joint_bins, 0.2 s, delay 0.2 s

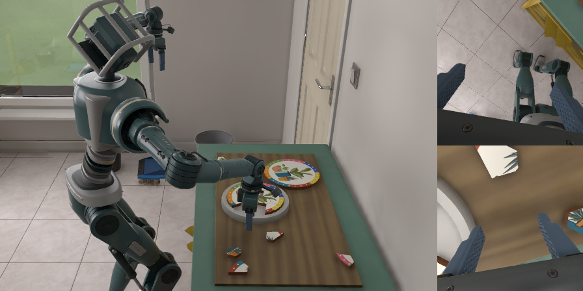R joints 62 95 -82 112 -96 71 58, 322 -471 77, 0 0 -100, -64 -77 0, 69. L joints 143 66 -106 114 -57 111 -129, 329 301 399, 0 -1 -100, 0 -100 1, 110. Torso joints 385. Base. Camera -418 -1525 1033, 45 77 -47, 87 -50 1

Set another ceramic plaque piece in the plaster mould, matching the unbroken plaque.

130 148 115 116 139 118 79 160 128 128 128 128 128 128 128 255 129 128 128 128
